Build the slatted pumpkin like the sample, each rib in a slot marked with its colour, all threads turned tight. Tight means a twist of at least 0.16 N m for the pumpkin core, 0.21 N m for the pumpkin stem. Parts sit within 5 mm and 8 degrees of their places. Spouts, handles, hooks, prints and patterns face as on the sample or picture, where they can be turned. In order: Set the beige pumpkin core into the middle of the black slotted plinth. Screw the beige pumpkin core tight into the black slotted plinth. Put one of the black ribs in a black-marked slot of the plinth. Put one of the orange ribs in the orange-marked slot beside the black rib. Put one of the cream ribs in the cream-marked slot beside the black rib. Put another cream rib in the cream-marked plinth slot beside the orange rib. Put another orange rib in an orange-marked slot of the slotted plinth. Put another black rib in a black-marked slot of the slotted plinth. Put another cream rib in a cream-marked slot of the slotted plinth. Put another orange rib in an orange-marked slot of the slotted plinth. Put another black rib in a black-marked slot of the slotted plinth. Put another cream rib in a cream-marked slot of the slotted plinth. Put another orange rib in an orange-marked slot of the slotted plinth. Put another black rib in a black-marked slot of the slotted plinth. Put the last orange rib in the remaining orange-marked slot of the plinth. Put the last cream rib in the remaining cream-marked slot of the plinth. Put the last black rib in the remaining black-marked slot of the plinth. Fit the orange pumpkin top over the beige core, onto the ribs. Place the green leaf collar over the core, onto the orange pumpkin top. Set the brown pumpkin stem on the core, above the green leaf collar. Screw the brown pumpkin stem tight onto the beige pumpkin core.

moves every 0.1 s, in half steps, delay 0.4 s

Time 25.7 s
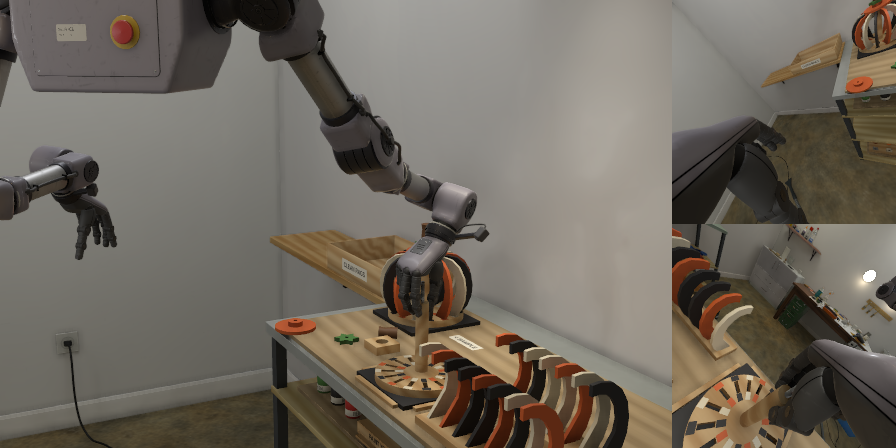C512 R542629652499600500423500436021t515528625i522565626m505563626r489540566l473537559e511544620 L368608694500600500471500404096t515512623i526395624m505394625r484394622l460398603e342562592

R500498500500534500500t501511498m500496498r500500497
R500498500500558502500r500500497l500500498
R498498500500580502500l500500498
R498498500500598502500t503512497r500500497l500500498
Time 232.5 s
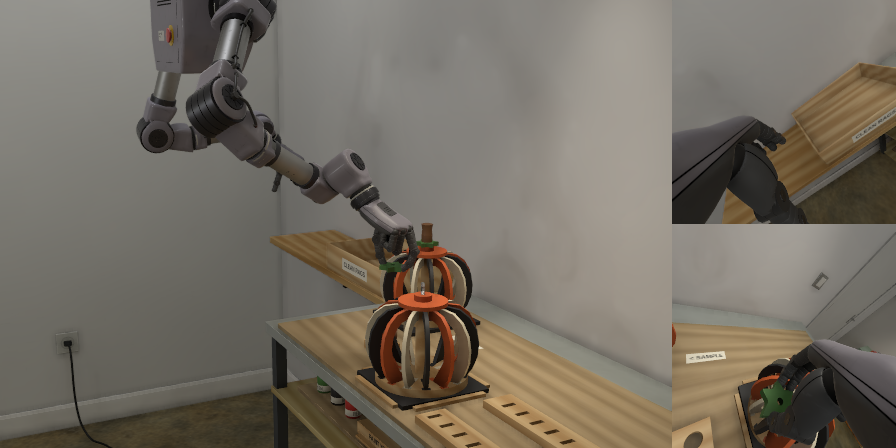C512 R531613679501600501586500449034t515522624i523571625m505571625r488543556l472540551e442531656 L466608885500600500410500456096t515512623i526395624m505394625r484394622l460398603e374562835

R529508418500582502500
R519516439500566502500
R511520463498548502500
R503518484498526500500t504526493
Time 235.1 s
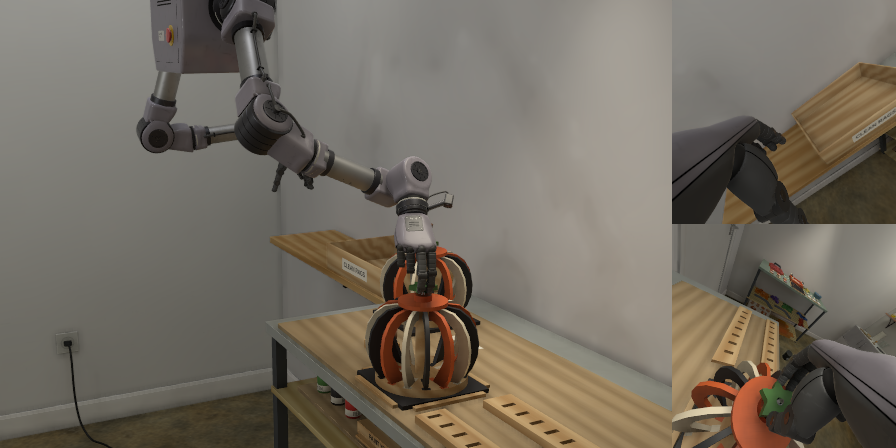C512 R542617651501600500505500400034t516522624i523571625m505571625r488543556l472540551e463540665 L466608885500600500410500456096t515512623i526395624m505394625r484394622l460398603e374562835

hold
R500498502t501500500i500501500m500501500
R500496500t500499500i500501500m500501500
R500496500t500496500i500505500m500505500
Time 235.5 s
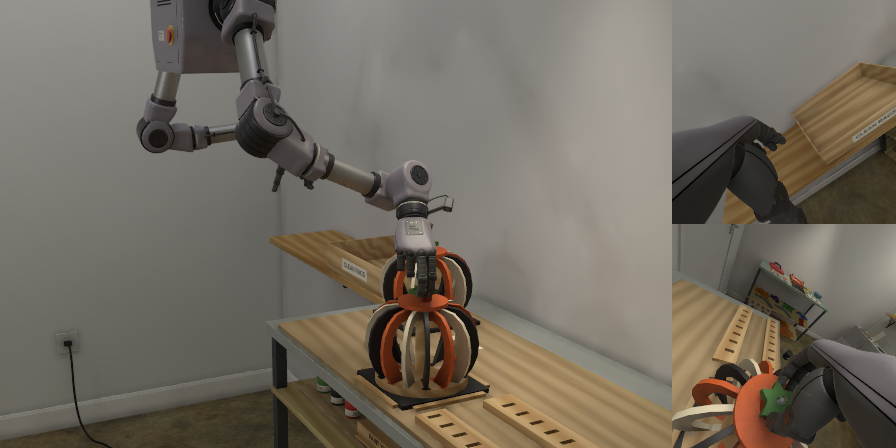C512 R542619651501600500505500400035t516521624i523571625m505571625r488543556l472540551e463542666 L466608885500600500410500456096t515512623i526395624m505394625r484394622l460398603e374562835

Rt500493500i501508500m500508500r500498505l500499504
Rt499494500r500499505l501497505
Rt499498500i500503500m500503500r500500506l501498506
Rr500499505l500499505
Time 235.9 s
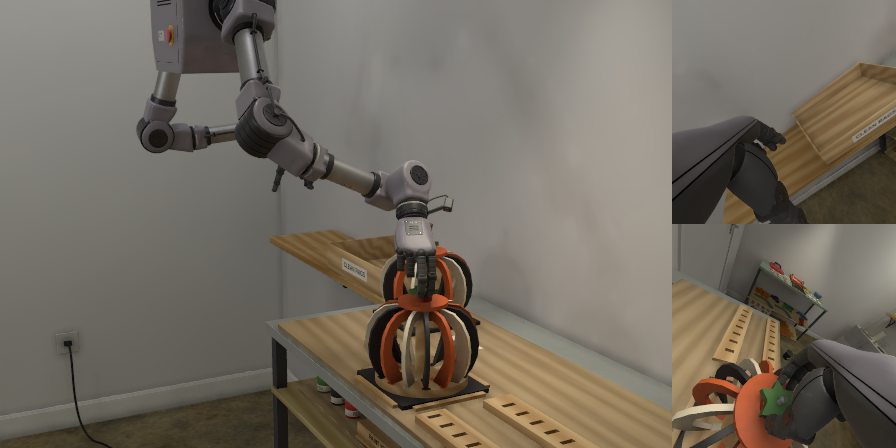C512 R542619651501600500505500400039t516519625i523573625m505573625r488543556l472540551e463541666 L466608886500600500410500456096t515512623i526395624m505394625r484394622l460398603e374562835

R500490500i500499500m500499500r500499505
R500472500t500501500r500498504l500500502
R495456510498502498500t500504500i500497500m500497500l500500501
R486450527498504498500t500505500i500495500m500495500
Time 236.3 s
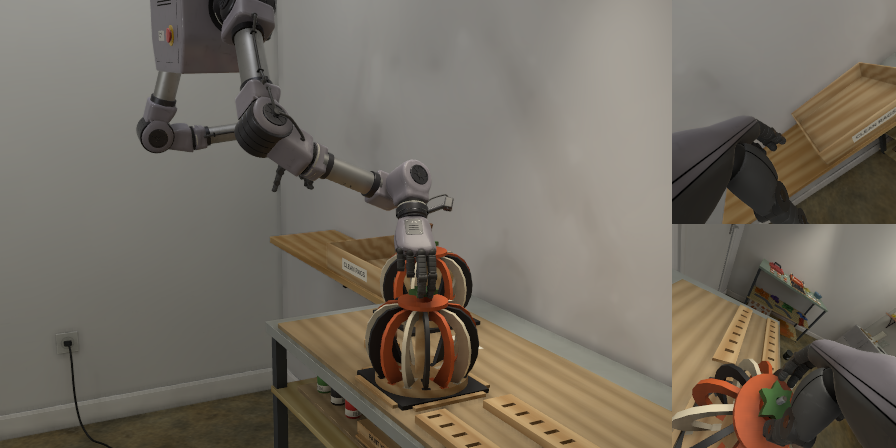C512 R542618651501600500505500400053t515513625i524580625m505580625r488542560l473538556e463541666 L466608886500600500410500456096t515512623i526395624m505394625r484394622l460398603e374562835

R474462554498506494500t500505500m500495500
R466486580497508490500t500501500i500499500m500499500
R462518597497512488500t501508498i500496499m500497499r500500499
R466544604495516484500t500501500i500498500m500499500r500500501
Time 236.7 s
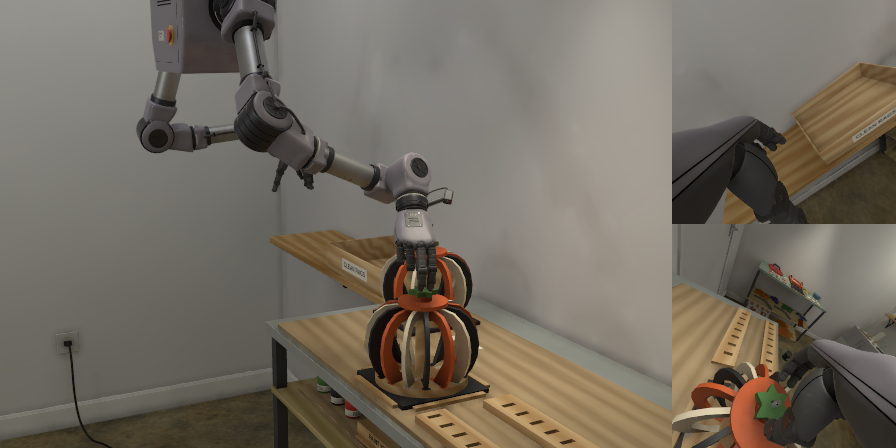C512 R542613651502600499504499400050t515514625i523579625m505579625r489540566l473538559e463537662 L466608885500600500410500456096t515512623i526395624m505394625r484394622l460398603e374562835

R474560596494518479500t500503500i500498500m500498500r500501500
R477568590494518477500t500510498i500495499m500494499r500500498l500500498
R479572587494514479500t500501500i500499500m500499500r500500499l500500501
R479574585494510479500t500498500r500500501l500500501
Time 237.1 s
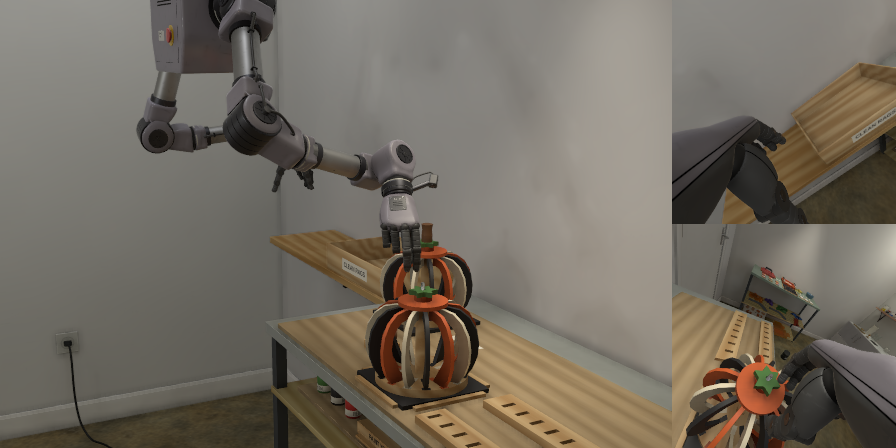C512 R536610665508600497498497400041t515519624i523575625m505575625r489540566l473538559e456543666 L466608885500600500410500456096t515512623i526395624m505394625r484394622l460398603e374562835

R479576585498506480500
R479576583501500482500r500500501
R482574577503496486500i500501500
R482576579505494488500
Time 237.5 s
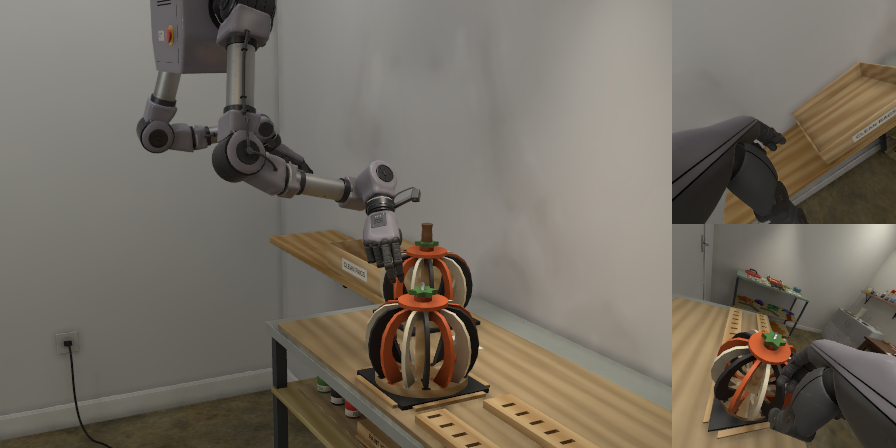C512 R531622684521597491486494401028t515527623i523570625m505570624r489540565l473538558e447560693 L466608886500600500410500456096t515512623i526395624m505394625r484394622l460398603e374562835

R484574577505492490500
R484574575505492492500
R489564565504494496500
R492552548504496498500
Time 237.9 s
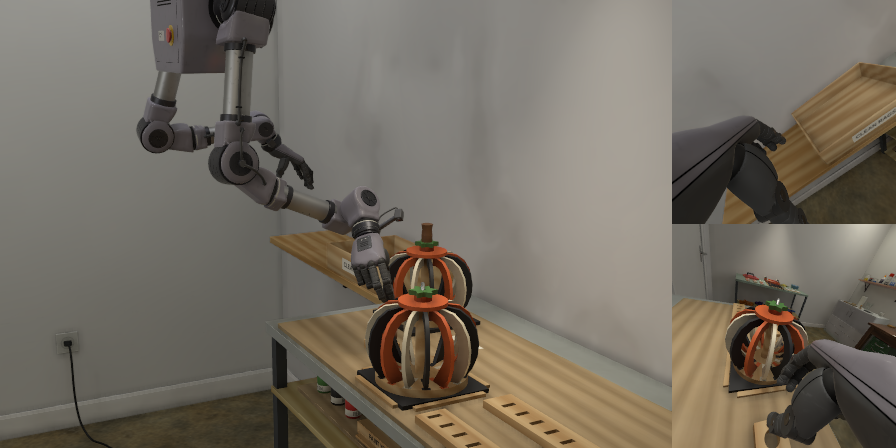C512 R528638701533594490484495401036t515522624i523572625m505573625r489540566l473538560e442565713 L466608885500600500410500456096t515512623i526395624m505394625r484394622l460398603e374562835

R498534524
R501522508
hold
R502502498
